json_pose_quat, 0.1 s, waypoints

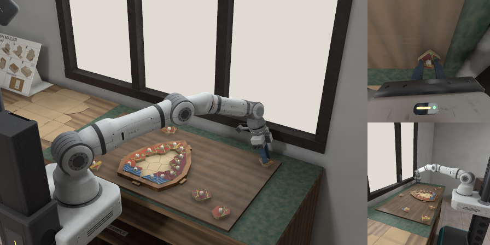R 749 -404 781, 4 -32 -95, 99 14 0, 26. Base. Camera -787 -958 1849, 74 46 -49, 53 -85 0
{"arm": {"position": [0.749, -0.404, 0.781], "rotation": [0.124, 0.648, 0.743, -0.109], "gripper": 0.026}, "base": [0.000, 0.000, 0.000]}

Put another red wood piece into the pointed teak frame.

{"arm": {"gripper": 0.006}}
